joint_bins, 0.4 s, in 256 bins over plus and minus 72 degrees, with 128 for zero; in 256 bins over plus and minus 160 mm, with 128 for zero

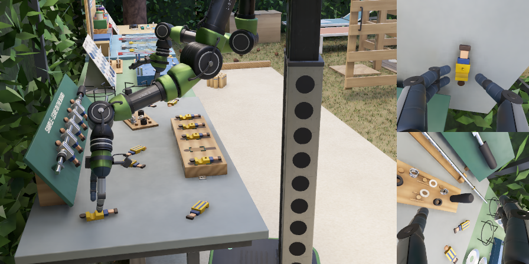R joints 14 -4 105 13 -95 12, 541 -300 996, 70 -12 -71, 60 -45 66, 126, tips 0 -75 146, 12 74 147, -12 74 147. L joints 35 19 58 -42 -65 -84, 478 576 870, 14 6 -99, -39 92 1, 45, tips 0 32 146, 12 -31 147, -12 -31 147. Torso joints 810. Base. Camera 50 1741 1514, 11 -93 -35, -99 -11 -3

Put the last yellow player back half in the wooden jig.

128 128 128 128 128 128 255 128 128 128 128 128 128 128 128 128 128 131 116 125 134 134 93 128 128 128 128 128 128 128 128 128 128 128 128 128
